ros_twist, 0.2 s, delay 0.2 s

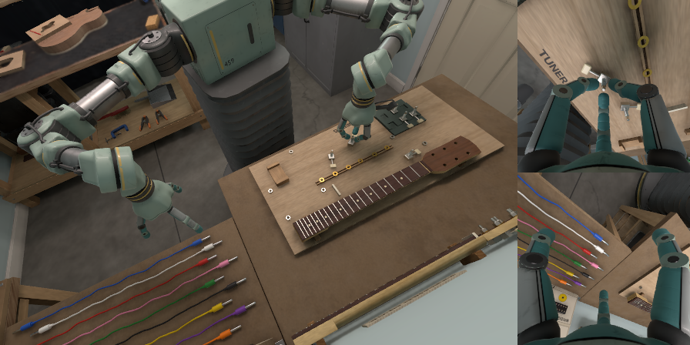R 419 -423 167, 1 0 -100, 0 100 0, 142, tips 0 -82 147, 71 41 147, -71 41 147. L 458 181 64, 0 0 -100, 100 -3 0, 17, tips 0 17 146, 15 -8 147, -14 -8 147. Base. Camera 795 -282 739, -51 17 -84, 53 83 -16

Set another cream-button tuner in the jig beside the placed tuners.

right_twist: {linear: {x: 0.000, y: 0.000, z: 0.000}, angular: {x: 0.00, y: 0.00, z: 0.00}}
right_gripper: {position: 0.142}
right_thumb: {thumb_x: 0.000, thumb_y: 0.000, thumb_z: 0.000}
right_index: {index_x: 0.000, index_y: 0.000, index_z: 0.000}
right_middle: {middle_x: 0.000, middle_y: 0.000, middle_z: 0.000}
left_twist: {linear: {x: 0.001, y: -0.001, z: -0.007}, angular: {x: 0.00, y: 0.00, z: 0.00}}
left_gripper: {position: 0.013}
left_thumb: {thumb_x: 0.000, thumb_y: -0.016, thumb_z: 0.000}
left_index: {index_x: -0.022, index_y: 0.013, index_z: 0.000}
left_middle: {middle_x: 0.021, middle_y: 0.011, middle_z: -0.001}
cmd_vel: {linear: {x: 0.000, y: 0.000}, angular: {z: 0.00}}
